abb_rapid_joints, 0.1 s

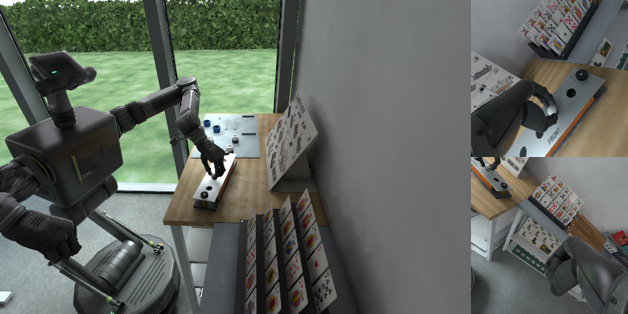R joints 120 93 -78 137 -82 80 -152, 344 -307 166, 0 0 -100, 94 33 0, 0, tips 21 44 80, 17 48 125, 6 43 74, -10 40 66, -22 39 59. L joints 120 55 -107 124 65 -63 62, 492 176 76, 3 2 -100, -97 25 -2, 16, tips 15 -31 124, 24 -62 125, 6 -62 124, -10 -43 56, -22 -42 50. Torso joints 183. Base. Camera 837 -506 654, -29 78 -55, 94 33 -3
T_ROB_R: MoveAbsJ [120.3,93.4,-77.7,137.3,-82.5,80.1,-152.3], vmax, fine, tool0;
T_ROB_R: g_MoveTo 0.0;
T_ROB_R: Set_thumb [21.2,44.0,80.3];
T_ROB_R: Set_index [17.2,47.9,124.5];
T_ROB_R: Set_middle [6.1,43.2,74.3];
T_ROB_R: Set_ring [-10.1,40.0,65.9];
T_ROB_R: Set_little [-22.1,39.0,59.4];
T_ROB_L: MoveAbsJ [120.3,55.1,-107.5,123.8,65.5,-62.9,61.6], vmax, fine, tool0;
T_ROB_L: g_MoveTo 16.4;
T_ROB_L: Set_thumb [15.3,-30.7,123.8];
T_ROB_L: Set_index [23.8,-61.7,125.2];
T_ROB_L: Set_middle [6.4,-62.5,124.5];
T_ROB_L: Set_ring [-10.3,-43.1,56.1];
T_ROB_L: Set_little [-22.0,-41.7,50.5];
Set_torso [182.6];
Set_base [0.0,0.0,0.0];

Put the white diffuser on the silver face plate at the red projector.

T_ROB_R: Set_thumb [21.0,44.3,80.2];
T_ROB_R: Set_index [17.0,47.9,124.9];
T_ROB_R: Set_middle [6.0,43.0,74.5];
T_ROB_R: Set_ring [-10.0,39.9,66.3];
T_ROB_R: Set_little [-22.2,38.6,59.4];
T_ROB_L: MoveAbsJ [119.7,55.1,-107.7,123.8,64.7,-62.7,61.9], vmax, fine, tool0;
T_ROB_L: g_MoveTo 1.1;
T_ROB_L: Set_thumb [16.9,-43.7,119.9];
T_ROB_L: Set_index [22.5,-54.3,122.9];
T_ROB_L: Set_middle [6.3,-57.1,122.4];
T_ROB_L: Set_ring [-10.5,-43.3,56.0];
T_ROB_L: Set_little [-21.3,-40.8,50.9];
